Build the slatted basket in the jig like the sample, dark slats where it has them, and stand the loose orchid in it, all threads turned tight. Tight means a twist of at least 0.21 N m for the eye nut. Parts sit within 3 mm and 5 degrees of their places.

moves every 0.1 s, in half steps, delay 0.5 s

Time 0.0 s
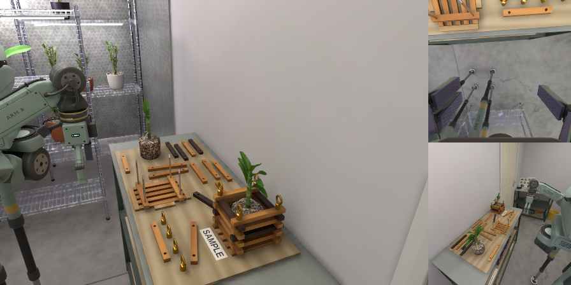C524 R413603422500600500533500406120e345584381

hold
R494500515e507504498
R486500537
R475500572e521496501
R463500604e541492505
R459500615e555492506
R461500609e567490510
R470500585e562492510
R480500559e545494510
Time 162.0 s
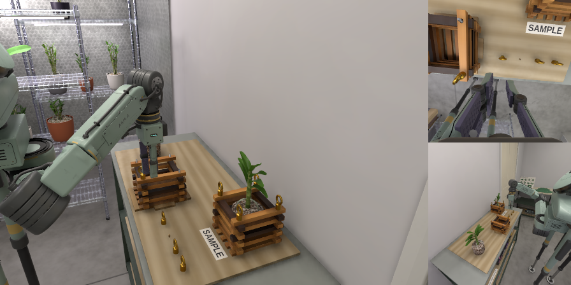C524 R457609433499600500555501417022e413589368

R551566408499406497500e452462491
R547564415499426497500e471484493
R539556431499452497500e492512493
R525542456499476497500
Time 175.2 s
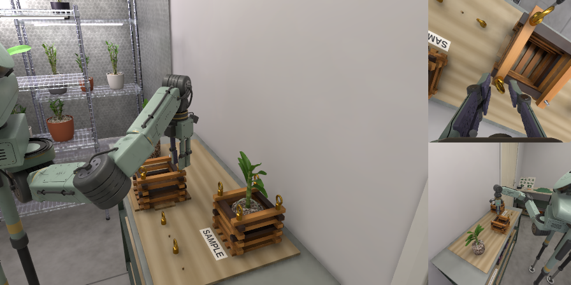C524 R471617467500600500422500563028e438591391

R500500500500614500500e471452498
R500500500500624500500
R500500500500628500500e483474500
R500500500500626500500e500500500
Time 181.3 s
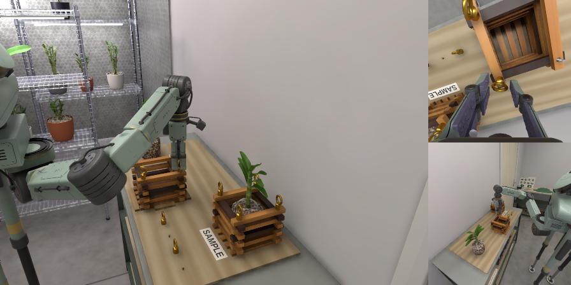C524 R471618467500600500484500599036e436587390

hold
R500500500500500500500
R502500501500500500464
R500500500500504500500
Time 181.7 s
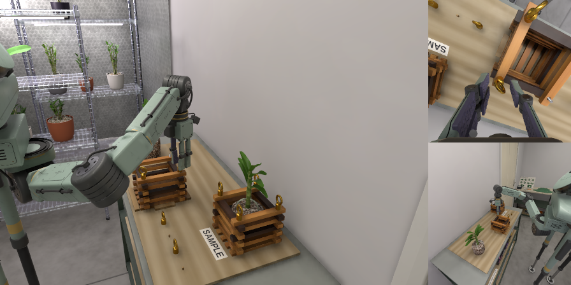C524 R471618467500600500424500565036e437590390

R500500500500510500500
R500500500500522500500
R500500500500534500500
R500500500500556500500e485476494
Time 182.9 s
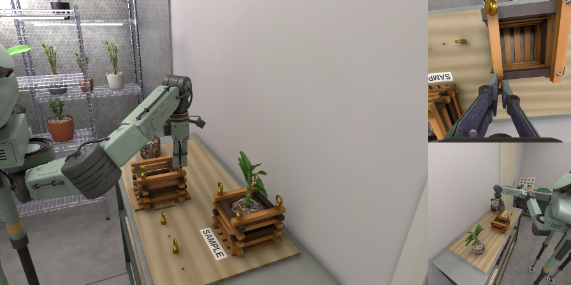C524 R471618467500600500481500598005e434584390

R499500502500624500500e499496502
R499500502500624500500e504504501
R499500502500626500500e504504501
R499500502500624500500e501500503
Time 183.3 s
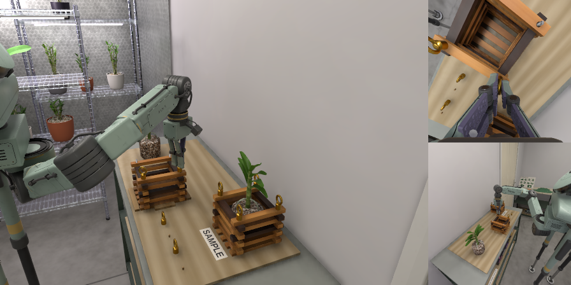C524 R471618467500600500564500577005e431579389

R499500502500626500500e501498503
R499500502500624500500e499496502
R501500503500626500500e501500503
R501500503500626500500e506508502
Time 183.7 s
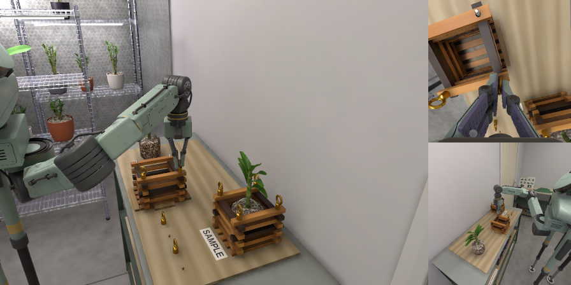C524 R471618467500600500600500501005e431579390

R501500503500624500500e501498503
R501500503500626500500e500498500
R501500503500624500500e502502501
R501500503500626500500e502502501
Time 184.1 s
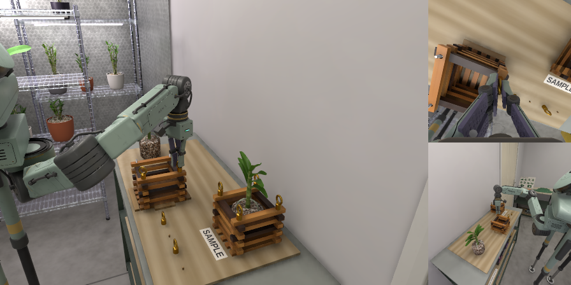C524 R471618467500600500564500423005e431578390

R502500501500626500500e503504499
R502500501500626500500e499500497
R502500501500622500500e496496499
R502500501500612500500
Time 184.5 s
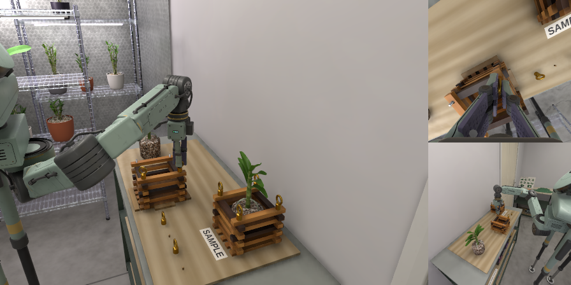C524 R471618467500600500481500402005e431578390

R502500501500596500500
R502500501500560500500
hold
hold
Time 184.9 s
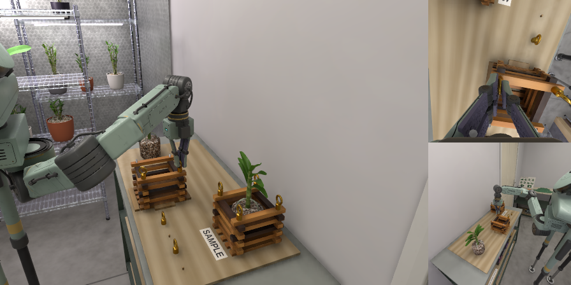C524 R471618467499600500412499452005e431579390

hold
R502500501500498500530
R502500501500494500500
R500500500500480500500
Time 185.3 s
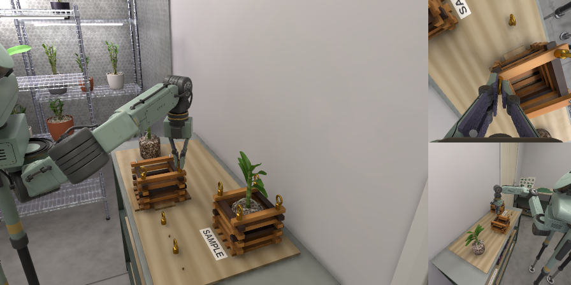C524 R471618467499600500400499506005e428575390

R498500499500464500500
R500500500500438500500e514524497
R500500500500414500500
R500500500500394500500
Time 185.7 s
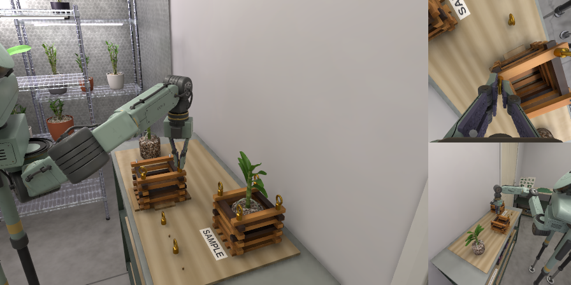C524 R472618467499600500400499506009e428574390

R499500502500384500500e531548503
R499502502500376500500e526540505
R500502500500372500500e511518504
R500500500500374500500e503504503
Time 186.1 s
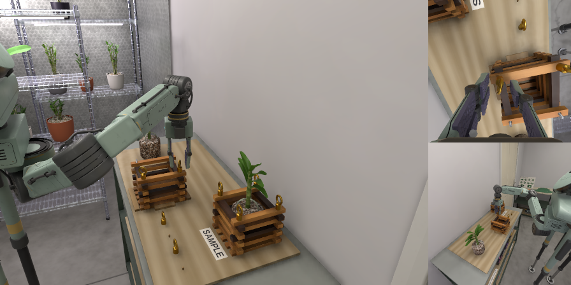C524 R471618467500600500404500474036e430578390

R498498499500374500500e499498502
R498498499500374500500e496492499
R500500500500374500500e498498499
R500500500500376500500e500500500
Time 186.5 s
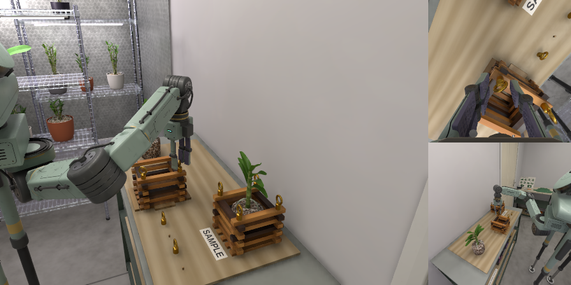C524 R471618468499600500454500411036e436587390

R500502500500374500500e500500500
R500500500500376500500e503504499
R500500500500376500500e499500497
R500500500500374500500e501504498
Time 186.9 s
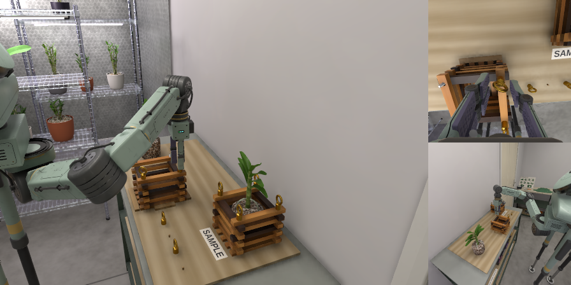C524 R471618467499600500541500409036e436587390

R501500498501374498500e497500497
R500500500500374500500e495496496
R500500500500372500500e498498499
R500500500500374500500e498498499
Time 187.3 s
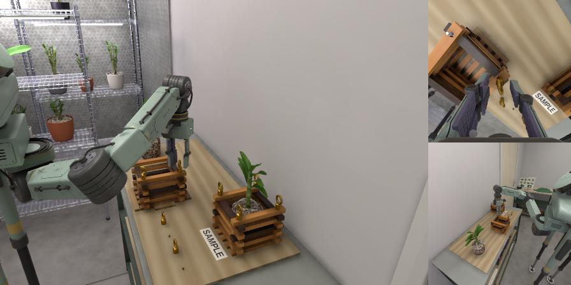C524 R471618467500600500596500473036e436587390

R501500498500376500500e501504498
R501500498500374500500e501502498
R500500500500372500500e500500500
R500500500500376500500e502504501
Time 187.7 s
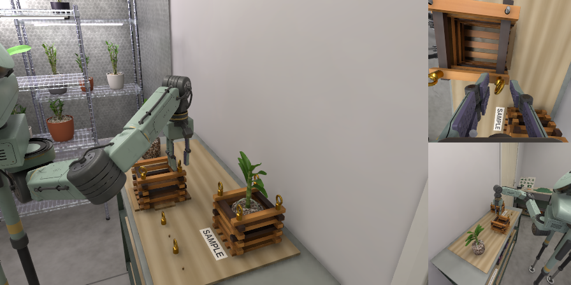C524 R471618467500600500581500558036e436587390

R500500500500378500500e504506501
R502500501500394500500e502504501
R502500501500412500500
R500500500500448500500e506510502
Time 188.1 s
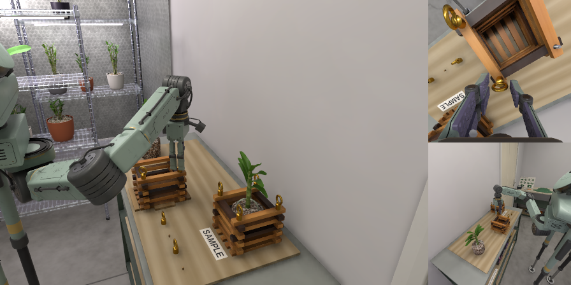C524 R471618467500600500506500600036e436588390

hold
hold
hold
R500500500500504500464
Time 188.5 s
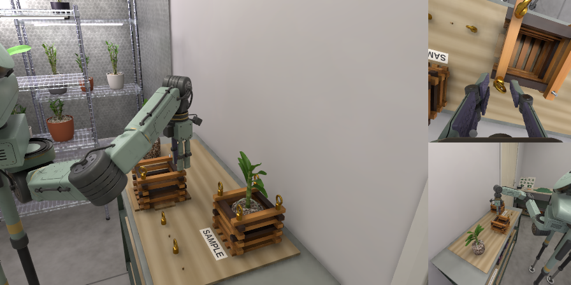C524 R471618467500600500432500574036e436588390

R500500500500510500500
R500500500500520500500
R500500500500534500500
R500500500500554500500e486476497
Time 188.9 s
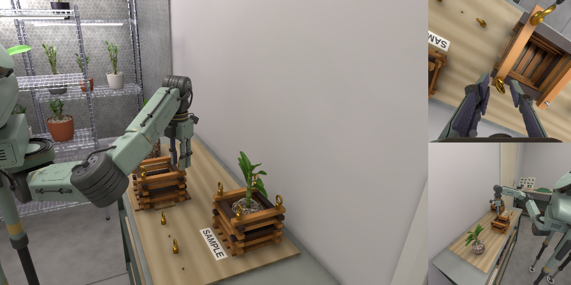C524 R471618467500600500422500562036e437589390

R500500500500574500500
R500500500500596500500e475458497
R500500500500610500500e469450497
R500500500500616500500e481468499
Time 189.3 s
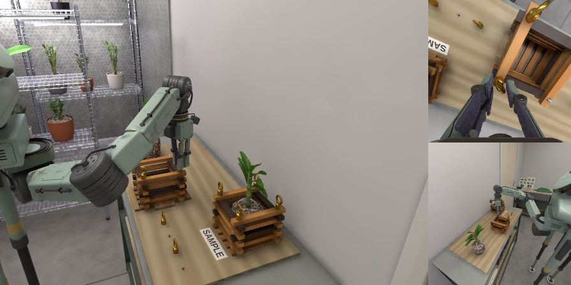C524 R471618467500600500429500570019e437589390

R500500500500618500500e492488499
R500500500500620500500e500500500
R499500502500622500500e502502501
R499500502500620500500e501500503
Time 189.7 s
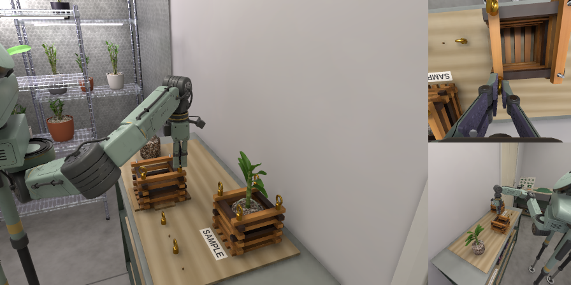C524 R471618467500600500478500598005e433583390

R499500502500620500500e502502501
R499500502500620500500e501500503
R499500502500622500500e501498503
R499500502500618500500e504504501
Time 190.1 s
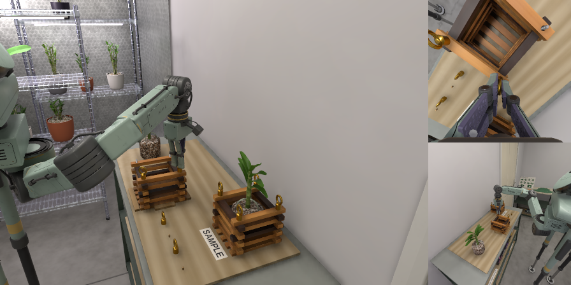C524 R471618467500600500557500582005e431579389

R499500502500620500500e501498503
R499500502500622500500e501498503
R499500502500618500500e501498503
R499500502500618500500e501498503
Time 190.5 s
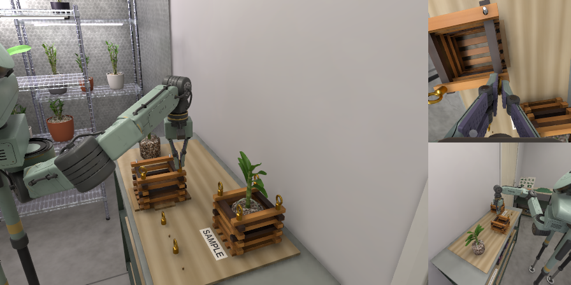C524 R471618467500600500599500512005e431579389

R501500503500616500500e503502503
R501500503500610500500
R501500503500590500500e504506501
R501500503500556500500
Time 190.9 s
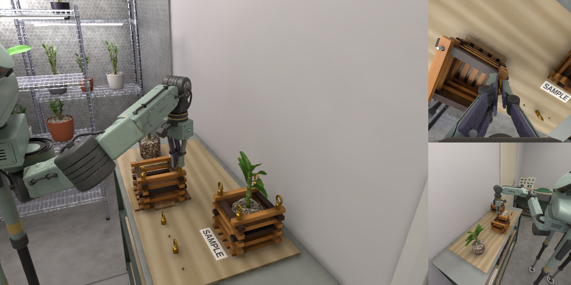C524 R471618467500600500574500433005e431579390

hold
R499500502502504501500
hold
hold
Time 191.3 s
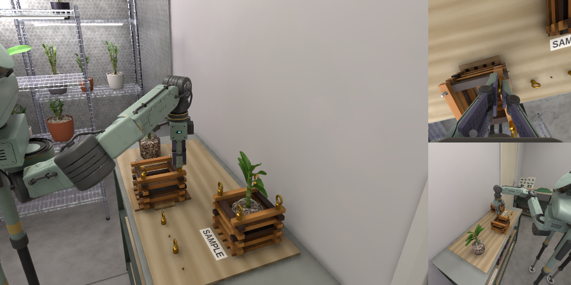C524 R471618467500600499506499400005e431578390

R501500503500498500530
R501500503500494500500
R502500501500482500500
R500500500500468500500
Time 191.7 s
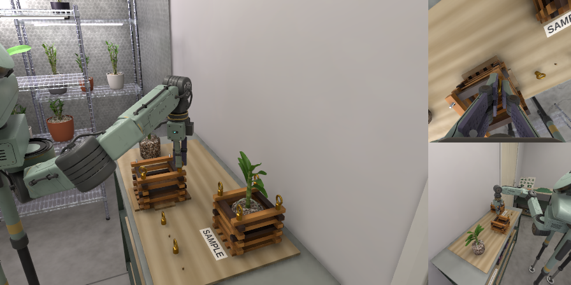C524 R471618467500600500489500401005e431579390

R500500500500446500500
R498500499500426500500
R498500499499408502500e523538502
R498500499499396502500e510514502
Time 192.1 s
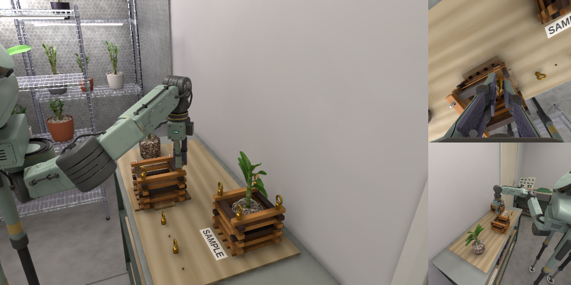C524 R471618468500600500491500400015e431579390

R500500500500392500500e506508502
R501500498500392500500e498498499
R500500500500388500500e504506501
R500500500500388500500e498496499
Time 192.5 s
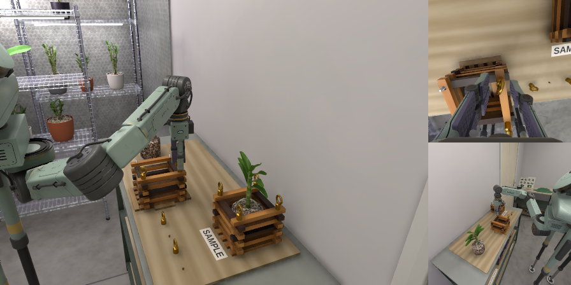C524 R471618467500600500532500405036e434585390

R500500500500390500500e502504501
R501500498500390500500e496496499
R500500500500390500500e498498499
R500500500501394498500e496494499
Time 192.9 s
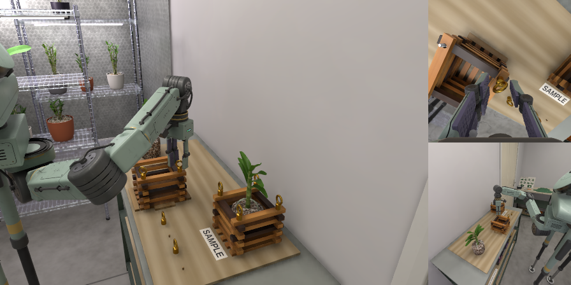C524 R471618467500600500589500454036e436587390

R500500500500406500500e503506499
R501500498500426500500e501504498
R500500500500456500500
hold
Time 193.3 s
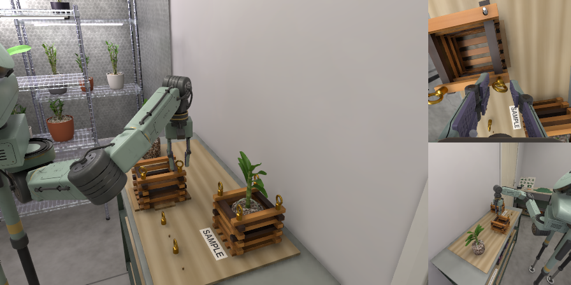C524 R471618467500600500596500529036e436588390

hold
hold
R500500500500504500464
R500500500500510500500
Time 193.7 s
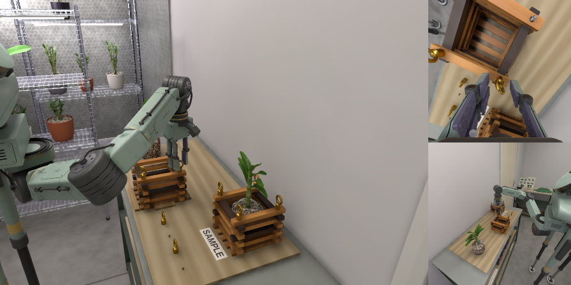C524 R471618467500600500561500579036e436588390

R500500500500520500500e494488500
R500500500500530500500
R500500500500550500500e485476499
R500500500500570500500
R500498500500588500500e477460500
